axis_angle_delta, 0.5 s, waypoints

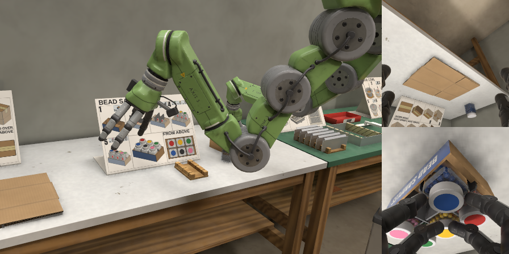R 663 -299 92, 24 -31 -92, 78 62 0, 44, tips 19 -29 147, 18 31 147, -18 11 142, -18 -10 142. L 477 486 302, 39 25 -89, -41 91 8, 126, tips 18 74 147, 18 -74 147, -18 -74 147, -18 74 147. Base. Camera -175 1023 594, 60 -74 -30, -76 -64 7

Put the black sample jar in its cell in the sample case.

right position: -2.0 2.7 4.2; rotation: -0.35 -0.94 0.02 0.1; gripper: 7.8; thumb: 0.0 -1.7 0.0; index: 0.0 1.6 -0.1; middle: 0.0 3.4 0.4; ring: 0.0 -3.5 0.4
left position: -0.1 -0.1 0.1; rotation: -0.78 -0.38 0.50 0.2
base: 0.0 0.0 0.0
